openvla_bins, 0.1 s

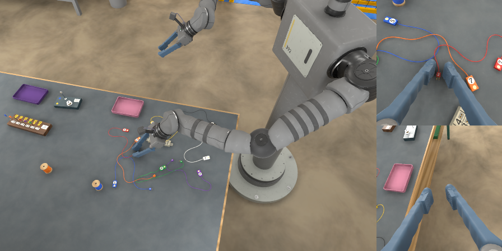R -122 -349 1220, -75 39 53, -5 -84 54, 25. L -222 111 1123, -68 52 52, -21 -81 54, 15. Camera 1016, -2 -55 -84

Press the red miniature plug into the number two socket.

128 128 128 128 128 128 50 128 128 128 128 128 128 31
